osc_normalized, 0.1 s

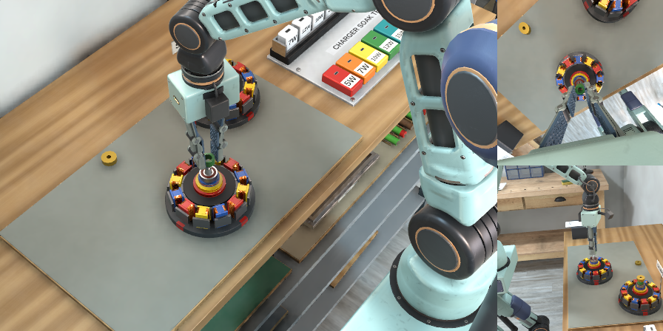R 459 41 149, 0 0 -100, -32 -95 0, 21. Base. Camera -117 623 1106, 41 -49 -77, -77 -64 0

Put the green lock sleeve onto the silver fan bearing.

[0.002, 0.002, -0.009, 0.000, 0.000, 0.000, 1.00, 0.000, 0.000, 0.000]
